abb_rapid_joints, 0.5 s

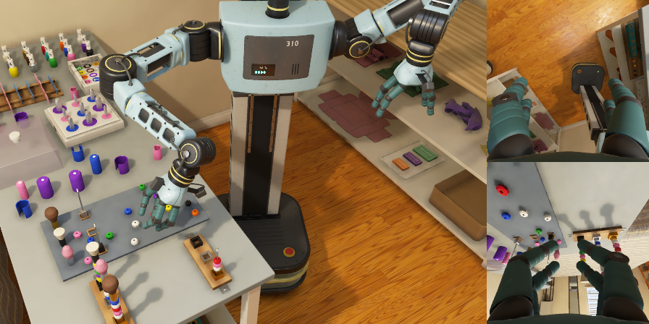R joints 95 51 -104 96 62 -97 29, 534 -360 156, 15 -54 -83, 96 27 0, 27, tips 18 -22 131, 19 22 131, -19 21 131, -19 -21 131. L joints -9 130 31 111 -47 90 -54, 385 277 361, 0 0 -100, 0 -100 0, 112, tips 19 66 131, 19 -66 131, -19 -66 131, -19 66 131. Torso joints 694. Base. Camera 1333 -246 1076, -73 10 -68, 10 99 4
T_ROB_R: MoveAbsJ [94.8,50.9,-103.5,95.9,62.3,-96.7,29.4], vmax, fine, tool0;
T_ROB_R: g_MoveTo 27.1;
T_ROB_R: Set_thumb [18.2,-21.6,130.9];
T_ROB_R: Set_index [18.6,21.7,131.4];
T_ROB_R: Set_middle [-18.6,21.1,130.9];
T_ROB_R: Set_ring [-18.6,-21.2,130.8];
T_ROB_L: MoveAbsJ [-9.2,129.5,30.9,111.4,-47.3,90.3,-54.1], vmax, fine, tool0;
T_ROB_L: g_MoveTo 111.7;
T_ROB_L: Set_thumb [18.6,66.1,131.0];
T_ROB_L: Set_index [18.6,-66.1,131.0];
T_ROB_L: Set_middle [-18.6,-66.1,131.0];
T_ROB_L: Set_ring [-18.6,66.1,131.0];
Set_torso [693.6];
Set_base [0.0,0.0,0.0];

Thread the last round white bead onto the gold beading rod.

T_ROB_R: MoveAbsJ [88.6,62.7,-109.8,98.1,57.6,-82.2,27.4], vmax, fine, tool0;
T_ROB_R: g_MoveTo 27.4;
T_ROB_R: Set_index [18.6,21.6,131.7];
T_ROB_R: Set_middle [-18.6,21.3,130.5];
T_ROB_R: Set_ring [-18.6,-21.6,130.8];
T_ROB_L: MoveAbsJ [-9.4,129.7,31.0,111.1,-47.3,90.4,-54.2], vmax, fine, tool0;
Set_base [0.0,-0.1,0.0];
